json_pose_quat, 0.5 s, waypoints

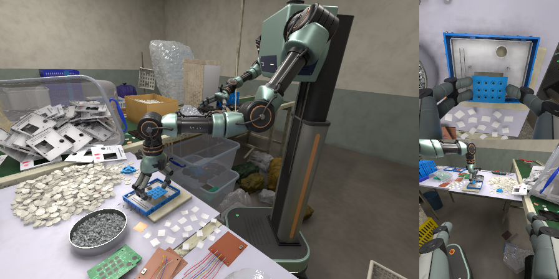R 348 -190 950, 51 73 -46, 84 -54 9, 126, tips 0 -75 146, 12 74 147, -12 74 147. L 550 359 778, -1 1 -100, -63 -78 0, 52, tips 0 35 134, 12 -34 134, -12 -33 134. Camera 407 915 1194, -5 -93 -37, -100 3 5
{"right": {"position": [0.348, -0.190, 0.950], "rotation": [0.216, -0.739, -0.429, -0.473], "gripper": 0.126, "thumb": [0.000, -0.075, 0.146], "index": [0.012, 0.074, 0.147], "middle": [-0.012, 0.074, 0.147]}, "left": {"position": [0.550, 0.359, 0.778], "rotation": [0.004, -0.944, 0.331, 0.004], "gripper": 0.052, "thumb": [0.000, 0.035, 0.134], "index": [0.012, -0.034, 0.134], "middle": [-0.012, -0.033, 0.134]}}

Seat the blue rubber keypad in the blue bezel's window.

{"left": {"position": [0.552, 0.360, 0.768], "rotation": [-0.002, -0.946, 0.325, 0.001], "gripper": 0.037, "thumb": [0.000, 0.033, 0.134], "index": [0.012, -0.031, 0.133], "middle": [-0.012, -0.031, 0.133]}}
